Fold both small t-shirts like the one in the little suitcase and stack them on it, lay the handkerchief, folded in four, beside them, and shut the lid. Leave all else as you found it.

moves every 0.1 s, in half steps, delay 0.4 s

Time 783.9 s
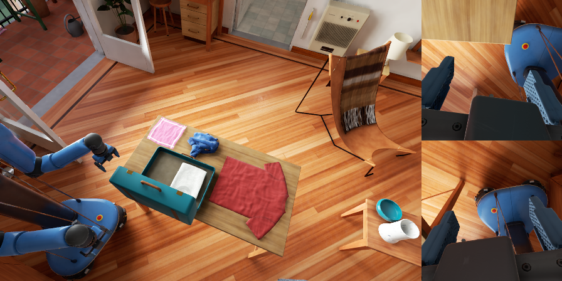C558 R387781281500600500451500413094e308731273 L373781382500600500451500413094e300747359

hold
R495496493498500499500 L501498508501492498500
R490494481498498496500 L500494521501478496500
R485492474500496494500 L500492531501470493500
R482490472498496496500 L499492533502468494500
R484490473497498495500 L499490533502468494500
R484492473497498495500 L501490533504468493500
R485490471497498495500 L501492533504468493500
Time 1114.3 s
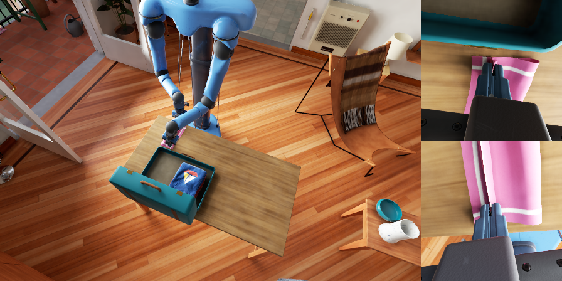C558 R459825479504596472407514535002e420779565 L443826439484599506409483538002e506776495

hold
R502500501
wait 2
R496488505499500502500 L496488502499500502500
R489476507495500503500 L490478505496500502500
R486474507495500503500 L486474507495500503500
R485476508496500505500 L484474507496500502500
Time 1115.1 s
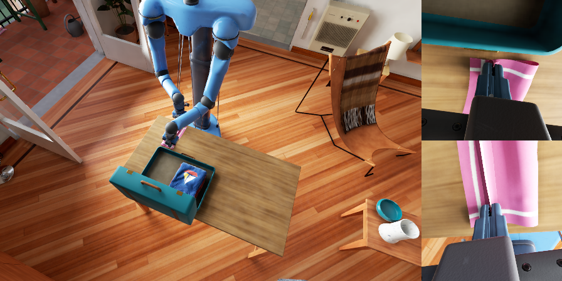C558 R459826479504596472407513535002e421779565 L443826439484599507409483537002e506775494

R484474507495500506500 L482476509496500502500
R481476507493500505500 L479476509496500502500
R481482507495502503500 L481482507496500502500
R485486506496502505500 L484488507496500502500
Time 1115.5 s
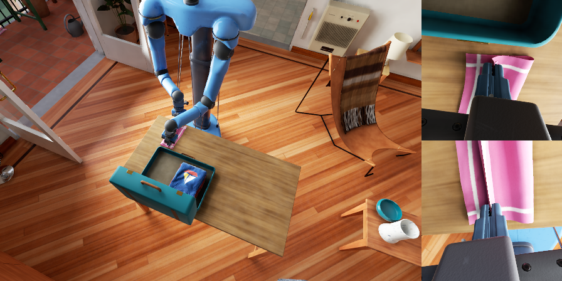C558 R458822480502595470407513534002e419779567 L442822440483598504409482538002e506776495

R492496504500500503500 L492496504499500502500
R499508502504500501500 L499506502503500503500
R505514497507502501500 L504514498
R511518496507502501500 L511518496504500501500
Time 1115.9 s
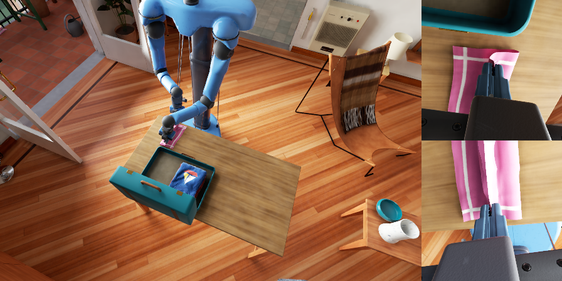C558 R454817481498594466407511534002e418779570 L437818442482598501409483538002e504775496

R511520496507500501500 L511518496504500501500
R510520498506500500500 L508518496503500503500
R507512498 L504510498
L503502500
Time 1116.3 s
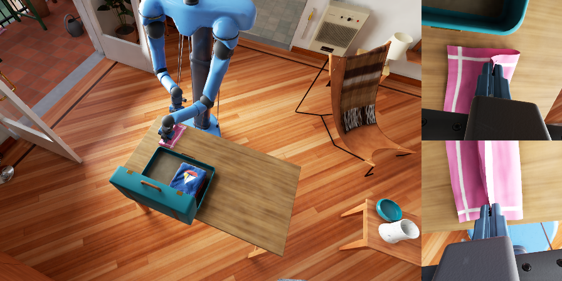C558 R453818482496595468407508535002e418779569 L437818443480598502409481538002e505776496

hold
hold
R508504496501500496500 L508506496
R516510493501498493510 L515512494500500500510
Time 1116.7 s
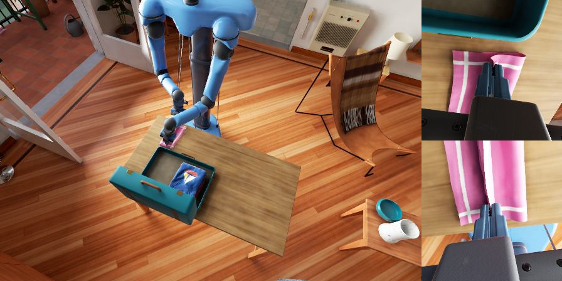C558 R455822481496596472407507536002e420779567 L438822442479598504410479538002e506776496

R512510495500498494507 L512510495500500500507
R507506498500500497512 L507504498500500500512
R503504500500500497500 L503502500
R504502498500498497504 L503504500500500500507
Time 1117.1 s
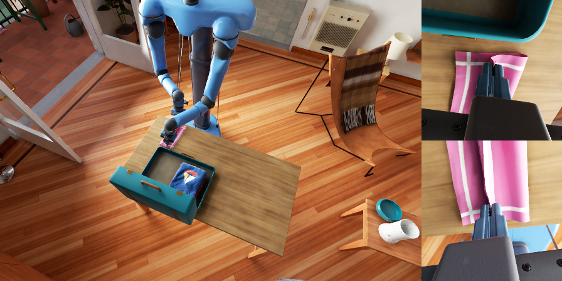C558 R456823480498596472407509536002e420779566 L440823441479598504410479538002e506776496

R507502498500498497500 L507504498
R510504498501500496500 L510504495
R511504496501500496500 L510504495
R511504493500498494500 L511504496
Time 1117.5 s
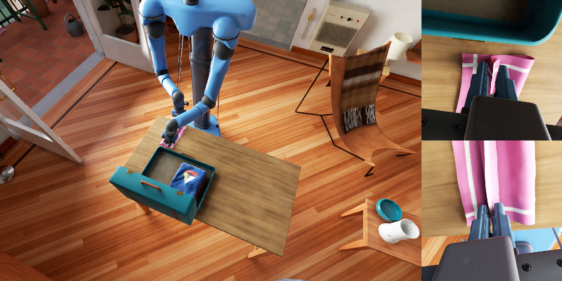C558 R458824480501596472407511535015e420779566 L441824441479598504410479538016e507776496

R515502494499498492500 L515502494
R519502493501498490503 L519500493500500497503
R523502491502498491500 L523500491
R523502491501498490500 L523502491498500496500
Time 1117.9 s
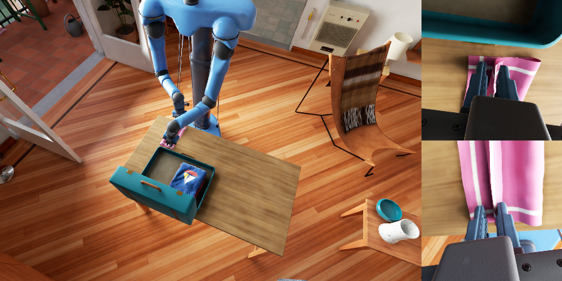C558 R460825479504596472407514534016e420779565 L443825440479598504410479538016e508776496

R523500491501498490500 L523502491
R521498491499498492500 L522498492498502499500
R508480494497492497500 L518480494496508499500
R493460496495486503503 L511460496493514499503
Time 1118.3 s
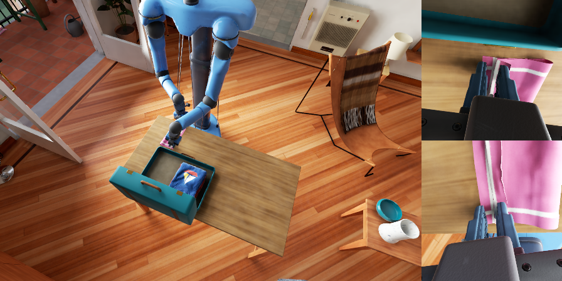C558 R464825477511596473408520533016e421780564 L448826438481598504409481538017e509777497

R487452500494482508500 L508452496493516502500
R487456500494484508500 L507456498493516502500
R493474499496490505500 L504474498497510500500
R497492500 L501492498500504500500
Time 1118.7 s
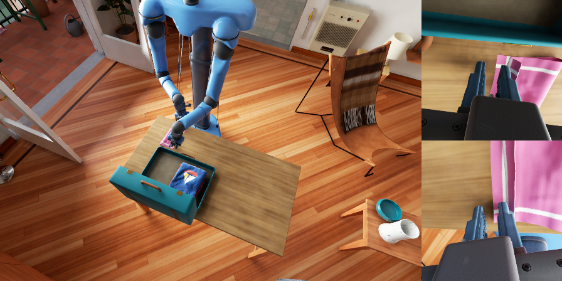C558 R467823475516595472407524528022e422780562 L452823436482598502411483542022e511777497

hold
hold
R493504505502506501494 L485506508503494500494
R485508508502510504488 L473510516504490501488
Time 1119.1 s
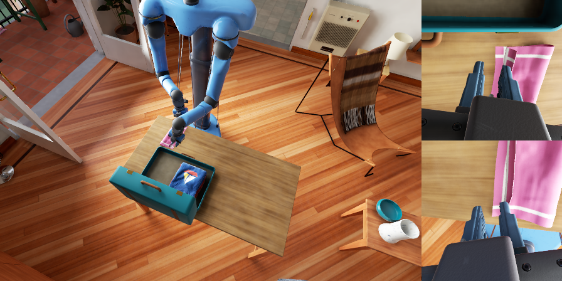C558 R465815475515594470404521518022e422780562 L453815436481598500415484551022e511777497

R481510510503510505500 L469510518506488500500
R480512512502510507492 L469510518506488500489
R481514510502512507500 L470514517506488500500
R484516510503510505500 L471516515504490501500
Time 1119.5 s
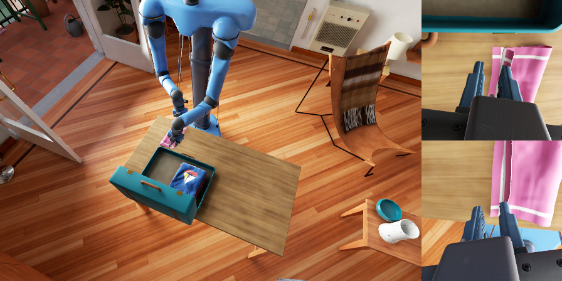C558 R464816476513595470404520521021e422780563 L451816437481598501414483548022e511777497

R486522507505508507500 L477520512503494500500
R488526505505508507500 L482524509501498498500
R488530505505506507500 L485528508503500497500
R490530505505506504500 L489530509
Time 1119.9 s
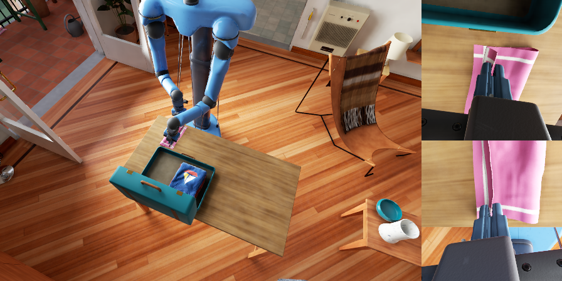C558 R460819478507596471406515529004e421779565 L444819441481598504410481540003e508777497

R503518500503504500500 L502518501500500497500
R515506494501500496500 L515506494
R521500491500498494500 L519500493498500499500
R522498490501498493500 L522500492
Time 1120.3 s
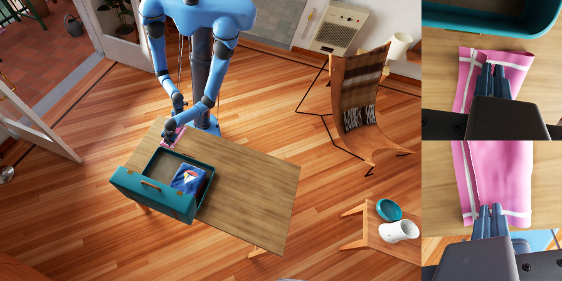C558 R457825479501597475407510535004e421779565 L440825443483598505409482538003e506776496

R522500492501498493500 L521500491500500497500
R521500491498498493500 L519500493
R521498491499498492500 L519498493498500499500
R519500493501500493500 L519500493498500496500
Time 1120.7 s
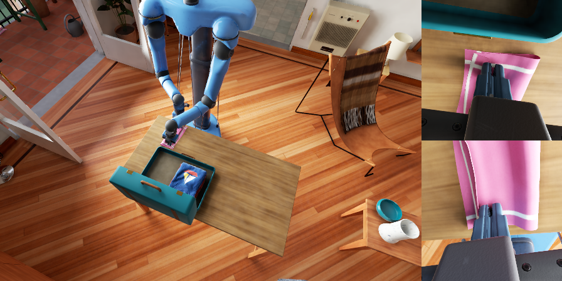C558 R460827478504597476407512535004e422780563 L443827442484599505409484538003e507776497

R514502496 L512504495496500492500
R506504500 L504506498495500488500
R500504500 L500504500496500489500
R499500502498498499506 L500496500498500496506
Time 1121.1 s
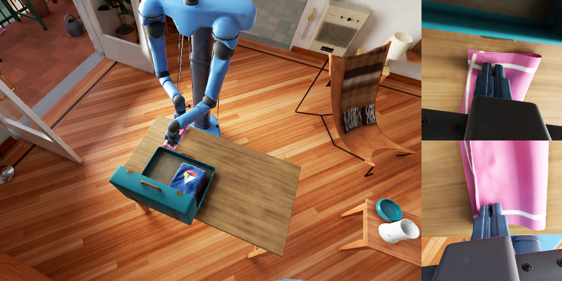C558 R465826476509597476408518534004e423780561 L448827440486599504409485538003e509777497

R493482502496494499500 L504480501499504504500
R487462502494490500510 L510460501498510509510
R487452502493488502500 L510450501497512510500
R489454504493490502500 L509454502498510509500
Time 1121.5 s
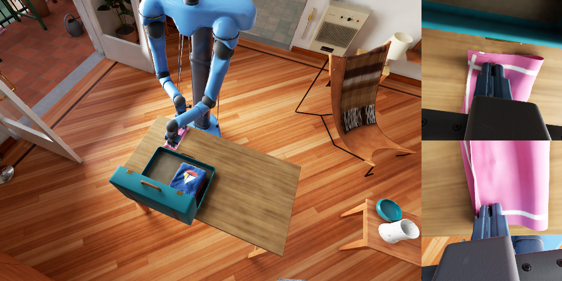C558 R466827476510596476408518534004e423780560 L449827440493600501408493538003e508776497

R492472504 L506474502500506506500
R496492502500498500500 L503492500
hold
hold
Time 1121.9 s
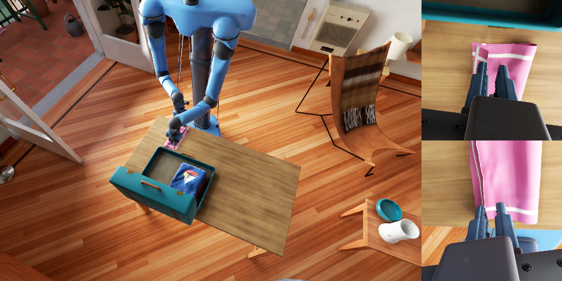C558 R463819476512595472405519526014e422780563 L451819440487599500411488545013e510777498

hold
hold
hold
R498510499501504498500 L494510500498496487500
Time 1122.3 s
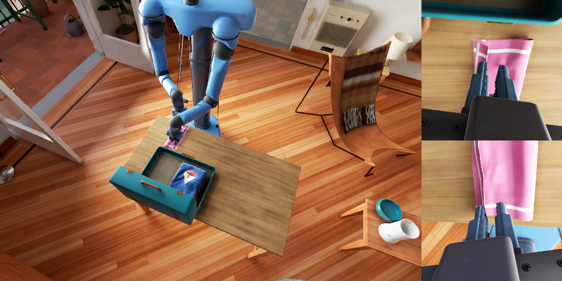C558 R463816477512595472405520524014e422780563 L451817440485599501412486546013e511777499

R496520499503506500500 L487520500495494475500
R494522500504508501500 L483522501495492472500
R494522500506508500500 L486522501495492472500
R494522500504508498500 L487522502495492472500
R496520502504508498500 L490520502494492474500
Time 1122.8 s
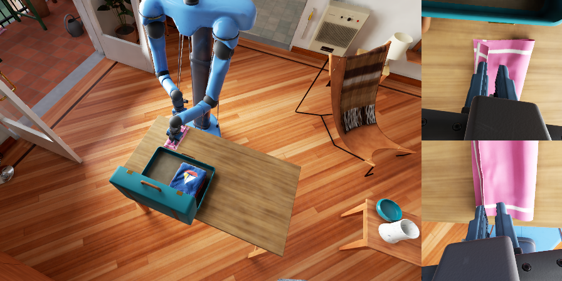C558 R463817476512595472405520526014e422780563 L451818440489599500411490545013e509777498

R499518502503504500500 L494518500496496483500
R500516500 L497516500
R500514500 L500514500
R500514500500500500503 L502514501500500500504
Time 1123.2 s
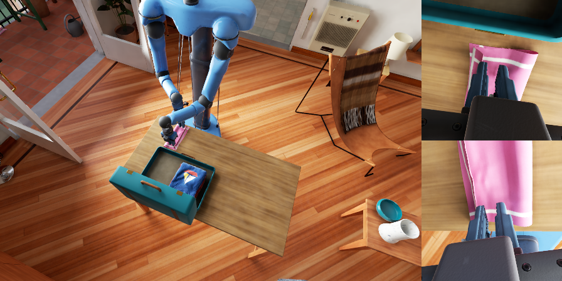C558 R461822476511596474407519532014e422780563 L447823440511599496409512540013e501774495

R503508500498500499500 L503508500
R504506498500500497507 L506504500500500500509
R504506498500498494500 L507504498500500497500
R504504498498498493511 L507504498500500494506
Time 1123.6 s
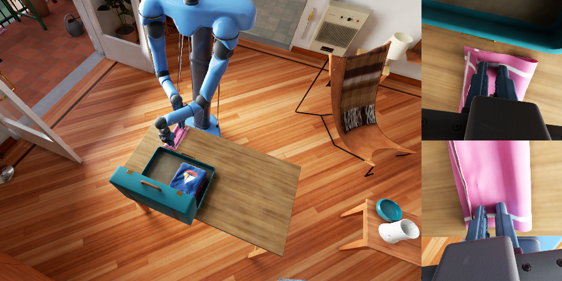C558 R461826477511596475408519534014e422780563 L447827440519598494409519538013e498773494

R503506500498498493500 L507504498500500494500
R503506500498498493505 L507506498500500494505
R503506500498500496500 L507504498
R503508500500500500504 L507506498501500498505
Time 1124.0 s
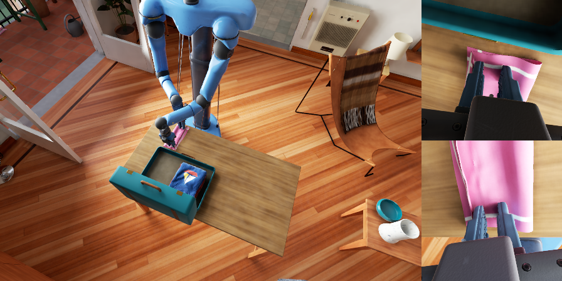C558 R462826476513596475408521533020e422780563 L447827440519598493409520537022e498773494

R504508498502500504500 L510506498503500503500
R504508498503502505505 L510506498503500505505
R504508498504502508500 L508506496504500508500
R504510498505502512504 L507508498505500510505
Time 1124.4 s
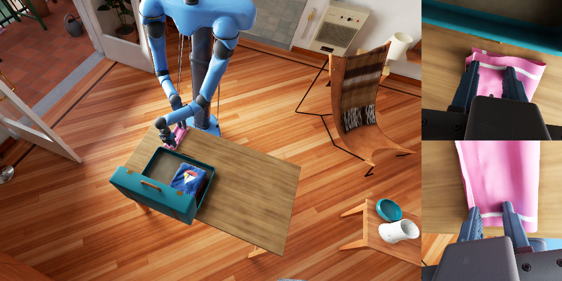C558 R463826476517595473409525532029e422779565 L448826440522597492410523537033e498773494

R505510497507504514500 L508508499507500511500
R504510498507504516500 L507508498507500514500
R504508498507504516500 L507508498507500514500
R504508498507504514500 L506506500507500514500
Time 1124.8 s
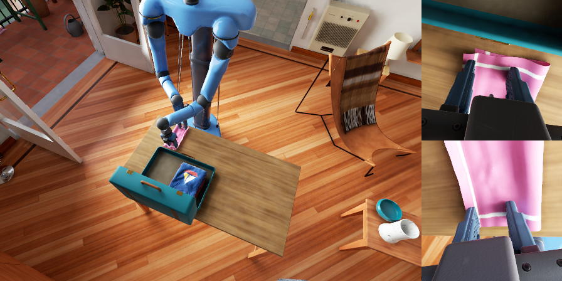C558 R463826476512596474408520533037e422780562 L449827439517598494409518538042e500774494

hold
R500502500 L503500500500500503500
R495490503498500499500 L502488501500506503500
R491476508497498495500 L502474501499510504500
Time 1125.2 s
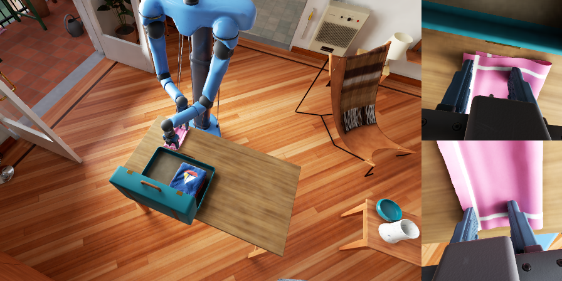C558 R464827475499598479407507537041e425780556 L450827439507600499408507538047e504775495

R487466510495498493500 L503466503498512506500
R487466510 L505466504498512506500
R489466509495500496500 L505466504498512506500
R489470509497498495500 L503470503498512506500
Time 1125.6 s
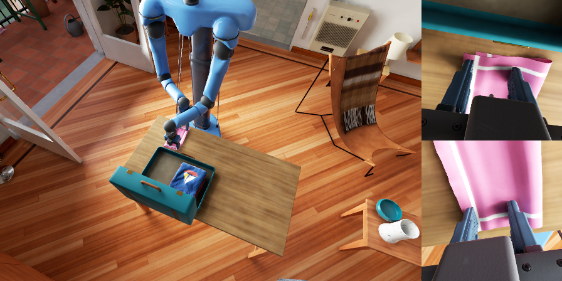C558 R464826475496598481407504537041e426780555 L451827439502600501408501540047e505776495

R492482506 L502482501
R497494500
L500500500500500500500
hold
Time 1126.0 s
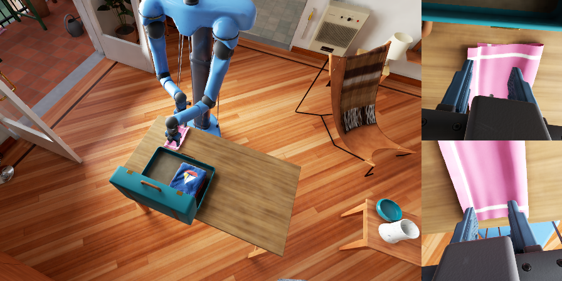C558 R461819477500597478407509536041e424780559 L452819439497600499412498548047e507776497

R496498502 L502500501500502500500
R473492514499502502500 L503500505499516502500
R448486524497502503500 L504500511497530500500
R436484530496500505500 L507500514497536500500
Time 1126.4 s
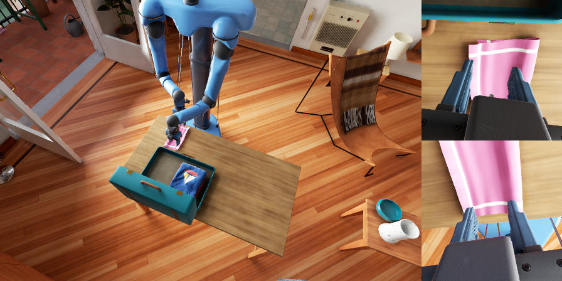C558 R460816478502597477407510536041e423780560 L452817440496600498414497551047e508777497

R436484530496500505500 L507500514497538500500
R436482530496500505500 L505500512497538500500
R437482528496500505500 L504500514497538500500
R440484528496502505500 L504502517497536500500
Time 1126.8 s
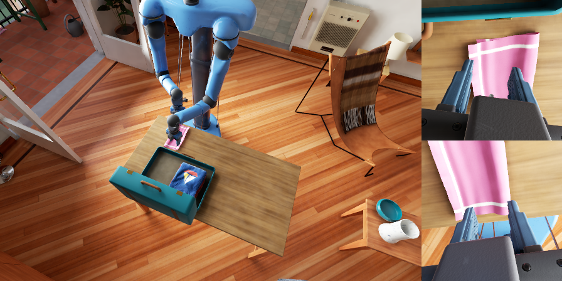C558 R454815481501597476407509536041e421779564 L453817441495600498420497561047e509777498

R441486526496502505500 L501504517498536499500
R445488525498500506500 L500504518500536497500
R448488521498500506500 L500504518501536496500
R452490520498502506500 L500504518501536496500
